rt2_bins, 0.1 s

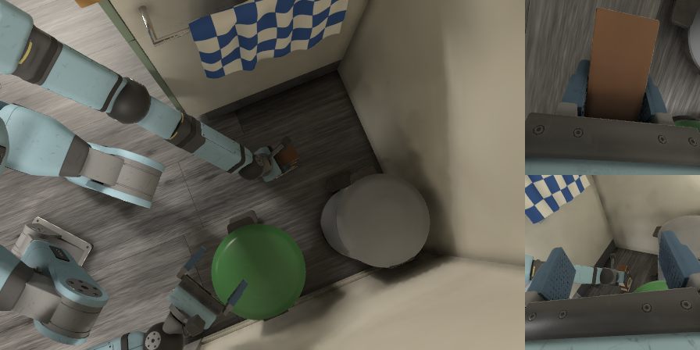R 520 82 654, 26 96 -7, 96 -27 -8, 94. L 529 403 168, 39 41 -83, 78 -62 6, 45. Camera 570 187 1504, -6 11 -99, 92 39 -1

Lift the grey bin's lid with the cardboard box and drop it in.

0 128 128 128 128 128 128 0 137 129 143 123 118 134 161
